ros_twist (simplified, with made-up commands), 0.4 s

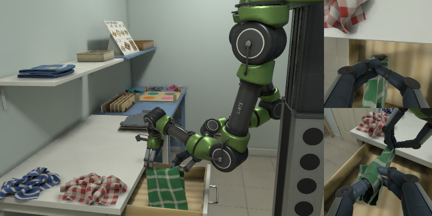R 366 -7 860, 76 28 -59, 46 -86 19, 0, tips 0 -5 142, 12 7 145, -12 6 145. L 484 -7 860, 17 23 -96, 0 -97 -23, 0, tips 0 4 141, 12 -5 144, -12 -6 144. Base. Camera 179 1081 1451, 21 -94 -28, -98 -21 -3

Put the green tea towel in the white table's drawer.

right_twist: {linear: {x: -0.002, y: -0.060, z: -0.063}, angular: {x: 0.05, y: 0.07, z: -0.09}}
right_gripper: {position: 0.000}
right_thumb: {thumb_x: 0.000, thumb_y: 0.000, thumb_z: 0.000}
right_index: {index_x: 0.000, index_y: 0.000, index_z: 0.000}
right_middle: {middle_x: 0.000, middle_y: 0.000, middle_z: 0.000}
left_twist: {linear: {x: -0.004, y: -0.061, z: -0.063}, angular: {x: 0.14, y: 0.03, z: -0.01}}
left_gripper: {position: 0.000}
left_thumb: {thumb_x: 0.000, thumb_y: 0.000, thumb_z: 0.000}
left_index: {index_x: 0.000, index_y: 0.000, index_z: 0.000}
left_middle: {middle_x: 0.000, middle_y: 0.000, middle_z: 0.000}
cmd_vel: {linear: {x: 0.000, y: 0.000}, angular: {z: 0.000}}
